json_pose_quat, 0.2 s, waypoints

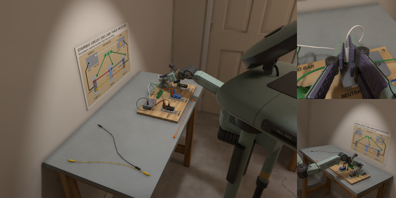R 925 -166 84, 85 24 -47, 27 -96 0, 7. Base. Camera -180 715 823, 69 -48 -54, -58 -81 -2
{"arm": {"position": [0.925, -0.166, 0.084], "rotation": [0.070, -0.848, -0.118, -0.512], "gripper": 0.007}, "base": [0.000, 0.000, 0.000]}

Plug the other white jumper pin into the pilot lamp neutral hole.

{"arm": {"position": [0.924, -0.167, 0.090], "gripper": 0.000}}
